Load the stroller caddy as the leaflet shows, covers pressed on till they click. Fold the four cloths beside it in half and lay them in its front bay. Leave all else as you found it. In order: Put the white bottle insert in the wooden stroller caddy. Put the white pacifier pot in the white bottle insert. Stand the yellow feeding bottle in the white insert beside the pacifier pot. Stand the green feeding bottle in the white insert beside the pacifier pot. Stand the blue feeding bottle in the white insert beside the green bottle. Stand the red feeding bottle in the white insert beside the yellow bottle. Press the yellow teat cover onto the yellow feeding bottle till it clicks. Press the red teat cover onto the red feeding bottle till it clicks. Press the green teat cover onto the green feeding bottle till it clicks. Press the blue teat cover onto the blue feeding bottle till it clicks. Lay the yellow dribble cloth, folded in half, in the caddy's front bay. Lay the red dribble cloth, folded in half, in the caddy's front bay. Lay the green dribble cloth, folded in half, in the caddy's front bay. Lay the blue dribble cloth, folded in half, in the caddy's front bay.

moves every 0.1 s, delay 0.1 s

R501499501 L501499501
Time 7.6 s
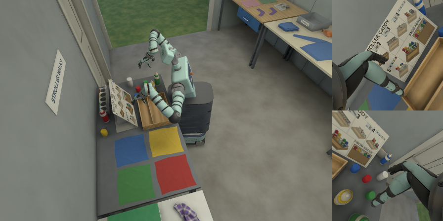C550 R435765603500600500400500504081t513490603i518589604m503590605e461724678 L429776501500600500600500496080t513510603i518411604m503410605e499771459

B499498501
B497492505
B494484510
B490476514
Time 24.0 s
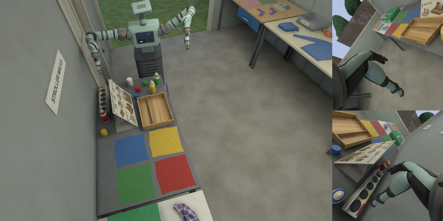C550 R335757589493600499524500403081t513490603i518589604m503590605e303723679 L532738640500600500490500599080t513510603i518411604m503410605e550698734

R492520484
R492520484
R492520484
R492520484
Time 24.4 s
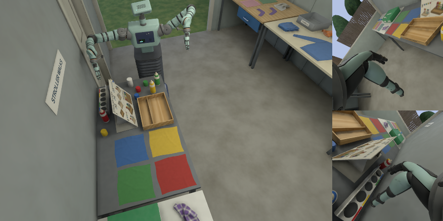C550 R331766582494600499524500403081t513490603i518589604m503590605e305728674 L532738640500600500490500599080t513510603i518411604m503410605e550698734

R492521484499501500500
R492520484
R493520484500500500500
R496525487
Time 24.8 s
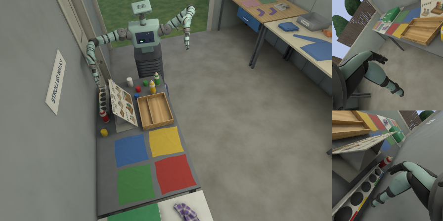C550 R327776573495600499524500403081t513490603i518589604m503590605e309736667 L532738640500600500490500599080t513510603i518411604m503410605e550698734

R498529491
R499530493
R500530493
R500530493
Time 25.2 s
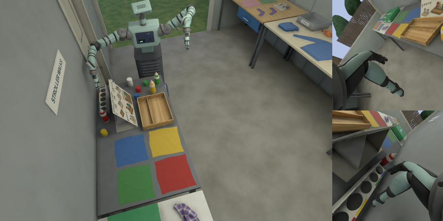C550 R326787569495600499524501403081t513490603i518589604m503590605e312741664 L532738639500600500490500599080t513510603i518411604m503410605e550698734

R500530493
R500530493
R499529493
R499527496
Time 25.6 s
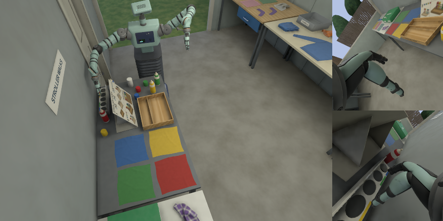C550 R326803565495600499524501403081t513490603i518589604m503590605e317751659 L532739639500600500490500599080t513510603i518411604m503410605e550698734

R500525498
R500524499
R499522500
R500513501
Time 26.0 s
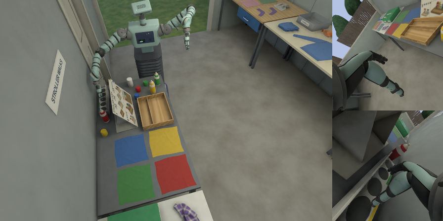C550 R325815564495600499524501403081t513490603i518589604m503590605e321757657 L532739639500600500490500599080t513510603i518411604m503410605e550698734

R500504501
hold
hold
hold
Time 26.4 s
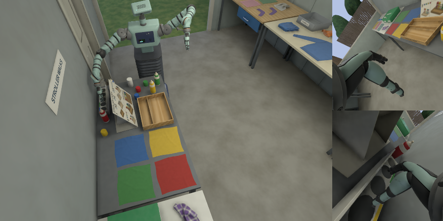C550 R325817564495600499524500403081t513490603i518589604m503590605e321758657 L532739639500600500490500599080t513510603i518411604m503410605e550698734

hold
hold
R500498501
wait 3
R500501501
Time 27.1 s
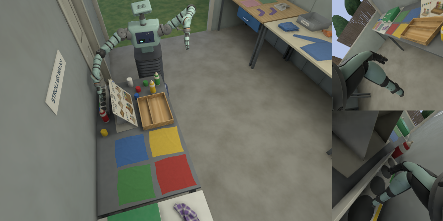C550 R325817564495600499524500403081t513490603i518589604m503590605e321757657 L532739639500600500490500599080t513510603i518411604m503410605e550698734

R500503501
R500505501
R500505501
R499505501
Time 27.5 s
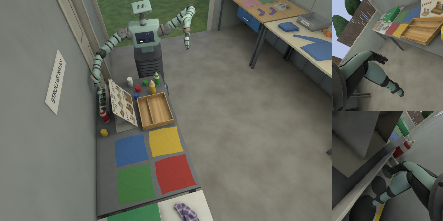C550 R325819564495600499524500403081t513490603i518589604m503590605e322758657 L532739639500600500490500599080t513510603i518411604m503410605e550698734

R499505502
R500505502
R500505501
R500505501499500499500
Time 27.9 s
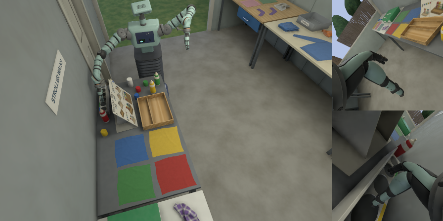C550 R325821564495600499524500403081t513490603i518589604m503590605e322760657 L532739639500600500490500599080t513510603i518411604m503410605e550698734

R500505501
R500505501
R500505501
R499505501
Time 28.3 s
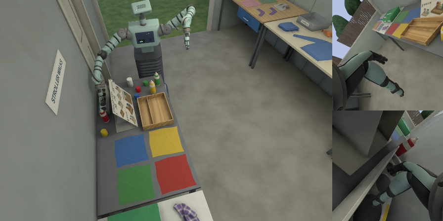C550 R325824564496600498524499403081t513490603i518589604m503590605e323762657 L532739639500600500490500599080t513510603i518411604m503410605e550698734

R499505501
R500504501
R500504501
R500503501
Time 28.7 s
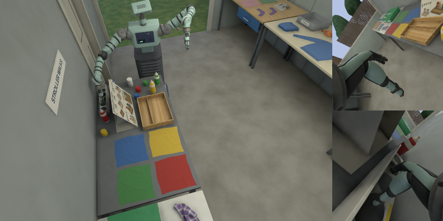C550 R325826564496600498524499403081t513490603i518589604m503590605e324763657 L532739639500600500490500599080t513510603i518411604m503410605e550698734

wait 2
Rt500502501i500498501m500498500
Rt500505501i500495501m500495500
Rm500495500
Rt500505501i500499500m500495500
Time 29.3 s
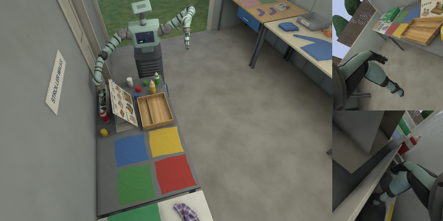C550 R325826564495600498524499403081t513492604i518587605m503588605e324763656 L532739639500600500490500599080t513510603i518411604m503410605e550698734

Rt500506500i500502500m500495500
Rm500495500
Rt500499500m500495500
Rm500495500
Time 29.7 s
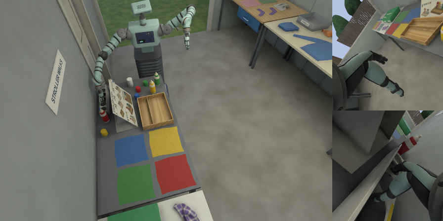C550 R325826564495600498524499403073t513498604i518588605m504581605e324763656 L532739639500600500490500599080t513510603i518411604m503410605e550698734

Ri500499500m500495500
Ri499500500m500495500
Ri500501500m500495500
Rm500495500
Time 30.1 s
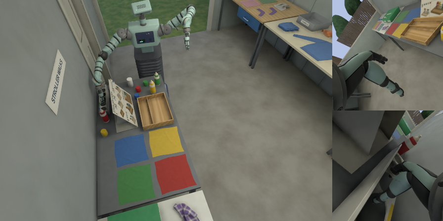C550 R325826564495600498524499403074t513495604i517588604m504575605e324763656 L532739639500600500490500599080t513510603i518411604m503410605e550698734

Rt500506501i500494502m500499500
Rt500520502i500485503m500495499
Rt501534500i499478503m500491499
Rt502536498i499477502m500488498
Rt502535497i500478501m500487498
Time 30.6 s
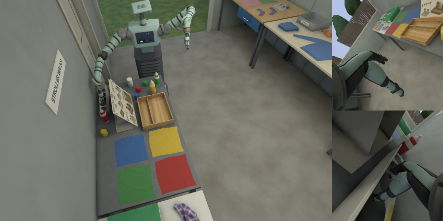C550 R325826564495600499524500403064t513500605i517582606m504572605e324763656 L532739640500600500490500599080t513510603i518411604m503410605e550698734

hold
Ri500480501
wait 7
R499493501
R499487502
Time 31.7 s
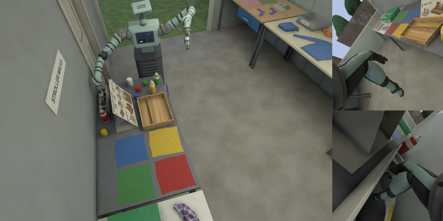C550 R325826564495600499524500403061t513501605i518580606m504571605e325763656 L532739639500600500490500599080t513510603i518411604m503410605e550698734

R499485502500501501500t500533497
R500484503e491487502
R500479504
R500475504
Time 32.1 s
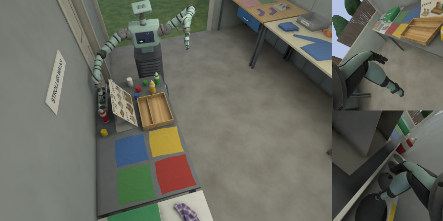C550 R325821564494600499523500403061t513502605i518580606m503570604e321759658 L532739639500600500490500599080t513510603i518411604m503410605e550698734

R499473504
R499473505
R499474505i499482501m501491499
R500474505
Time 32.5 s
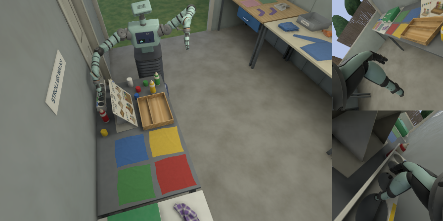C550 R325808566494600499523500403061t512502605i518580606m503570604e315751661 L532739639500600500490500599080t513510603i518411604m503410605e550698734

R500474505
R499474505
R498474509
R498473513
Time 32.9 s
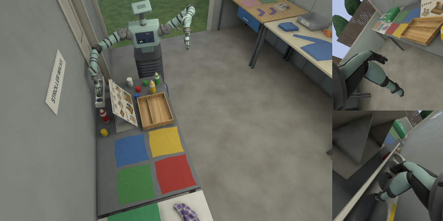C550 R324797568494600499523500403061t512502605i518580606m504570605e312745664 L532739639500600500490500599080t513510603i518411604m503410605e550698734

R498473515
R497474515
R497474515
R498474515
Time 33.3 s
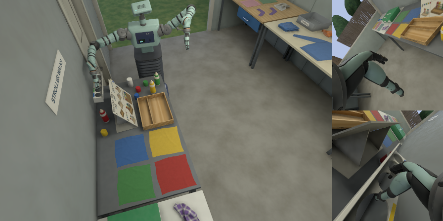C550 R323787573494600498523500403061t512502605i518580606m504570605e308740668 L532739640500600500490500599080t513510603i518411604m503410605e550698734

R498474515
R498476514
R499485509t503533497
hold
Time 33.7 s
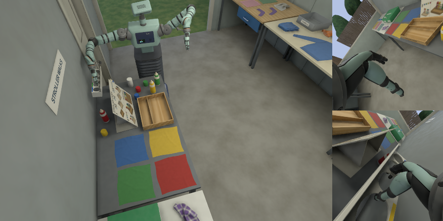C550 R322775580494600499523500403061t512502605i518580606m504570605e304733675 L532739640500600500490500599080t513510603i518411604m503410605e550698734

hold
R500499501
hold
hold
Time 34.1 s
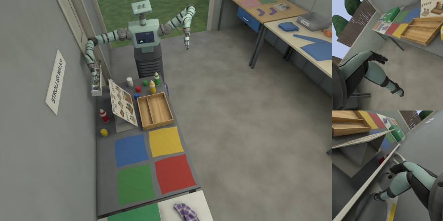C550 R323775580495600499523500403061t513502605i518580606m504570605e304733675 L532739639500600500490500599080t513510603i518411604m503410605e550698734

hold
R500490508500501499500t502539494i499478501m500489499
R501481516500502499500t503544492i499475500m500487499
R501478520500502500500t503544491i499474500
R501478520500502500500i499473500m500486498
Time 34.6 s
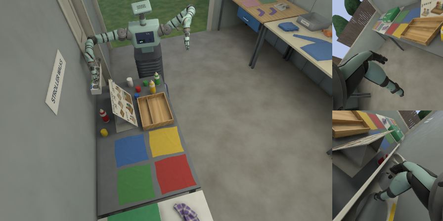C550 R323771583495600499521500402060t513503605i518580606m504570605e303730678 L532739639500600500490500599080t513510603i518411604m503410605e550698734

R501478519500502500500
R501478518500502499500
R501478518500503499500
R503479519500503500500
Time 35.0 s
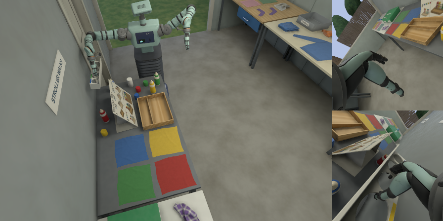C550 R323762591495600498518499402059t513503605i518580606m503570605e301724685 L532739639500600500490500599080t513510603i518411604m503410605e550698734

R511485519501503500500
R519491519501504499500
R522494518500504499500
R523495518500504500500
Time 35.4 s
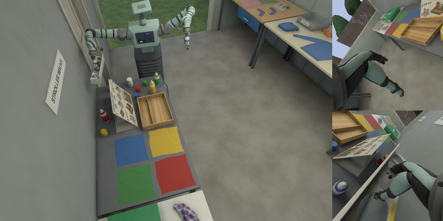C550 R329755600495600499512499401059t513503605i518580606m503570605e300718692 L532739640500600500490500599080t513510603i518411604m503410605e550698734

R523495519500504500500
R523494519501505499500
R523494519501505499500
R523495518500504500500
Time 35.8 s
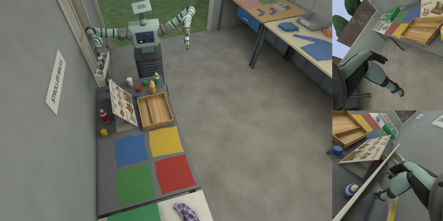C550 R340753608495600499504499400059t513503605i518580606m503570605e300716693 L532739640500600500490500599080t513510603i518411604m503410605e550698734

R523495518500504500500
R521495518500504499500
R512497511
R504498504
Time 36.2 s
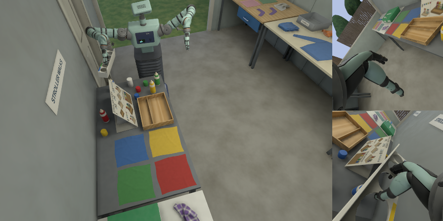C550 R349752615495600499499499400059t513503605i518580606m503570605e300716693 L532739640500600500490500599080t513510603i518411604m503410605e550698734

R500499501501500500500
hold
hold
hold
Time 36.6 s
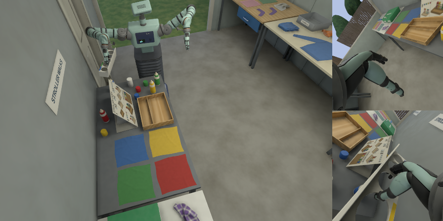C550 R350751615495600500498500400059t513503605i518580606m503570605e301716692 L532739639500600500490500599080t513510603i518411604m503410605e550698734

B499503496
B497508489
B495514481
B493521473
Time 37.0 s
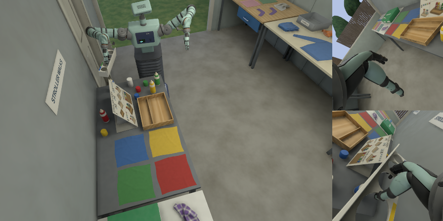C550 R349752618495600500496500400059t513503605i518580606m503570605e303716698 L531738638500600500492500600080t513510603i518411604m503410605e553698731

Rt502543491i499474500 B492527466
B490532458
B489537452
B488542445
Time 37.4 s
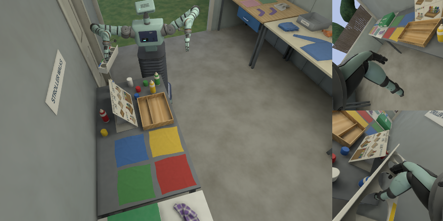C550 R349751631495600500486500401059t513503605i517580606m503570605e309716713 L533738633500600500502500600080t513510603i518411604m503410605e562698724

B486546439
B485550435
B485554431
B484557426
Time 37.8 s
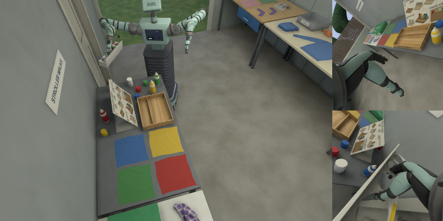C550 R352751658495600501466500406059t513503605i517580606m503570605e334716751 L532738621500600500523500597080t513510603i518411604m503410605e583698701

B484559424
B483561421
B483561420
B483562420
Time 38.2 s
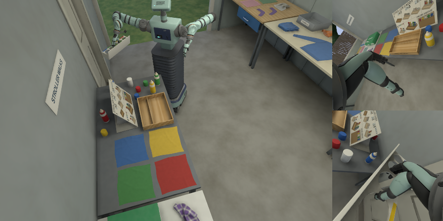C550 R363751687496600502444500417059t513503605i517580606m503570605e368716781 L529738608500600500546500589080t513510603i518411604m503410605e597698673

L500500500 B483562420
B484561421
B484560423
B484558425
